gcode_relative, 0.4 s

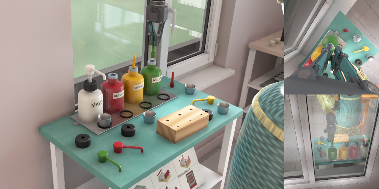R 889 -175 244, 0 0 -100, -83 -56 0, 10. Camera -298 719 751, 72 -51 -46, -56 -83 5

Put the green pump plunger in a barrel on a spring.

G91 G1 X2.0 Y-0.1 Z-0.8 A0.0 B0.0 C0.0 S7.9
